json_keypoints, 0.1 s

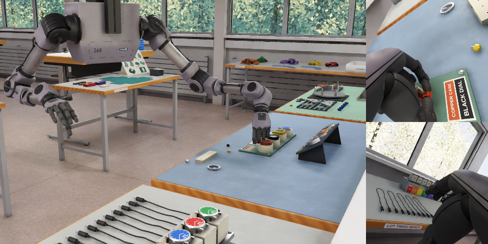R 363 -300 190, 61 13 -78, 79 -16 59, 96, tips 15 -12 123, 26 105 124, 5 106 125, -16 106 122, -40 102 103. L 521 467 33, 1 0 -100, -70 72 0, 2, tips 15 -33 109, 22 -56 109, 5 -44 65, -12 -42 58, -28 -39 53. Base. Camera 1738 -786 563, -79 56 -24, 58 82 1
{"right": {"points": [290.3, -315.9, 283.5, 317.3, -291.1, 155.4, 409.2, -309.3, 223.7], "thumb": [15.0, -12.1, 123.1], "index": [25.9, 105.4, 124.4], "middle": [5.0, 106.3, 125.3], "ring": [-16.1, 106.2, 121.7], "little": [-39.7, 102.0, 103.2]}, "left": {"points": [520.5, 467.1, 153.4, 513.5, 475.3, 33.4, 528.8, 459.6, 33.4], "thumb": [15.3, -33.2, 108.5], "index": [21.7, -55.8, 109.5], "middle": [5.0, -44.4, 65.3], "ring": [-11.6, -41.9, 58.1], "little": [-27.6, -39.5, 52.9]}, "base": [0.0, 0.0, 0.000]}

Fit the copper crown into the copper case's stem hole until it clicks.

{"right": {"points": [290.4, -315.8, 283.6, 317.4, -291.1, 155.4, 409.3, -309.2, 223.8], "thumb": [15.0, -12.0, 123.1]}, "left": {"points": [522.1, 467.8, 153.4, 515.8, 475.3, 33.4, 529.8, 461.0, 33.4], "thumb": [16.1, -36.4, 107.4], "index": [21.6, -52.7, 107.7], "middle": [5.0, -44.4, 65.4], "ring": [-11.7, -41.8, 57.5], "little": [-27.6, -39.5, 53.0]}, "base": [0.1, 0.1, 0.000]}
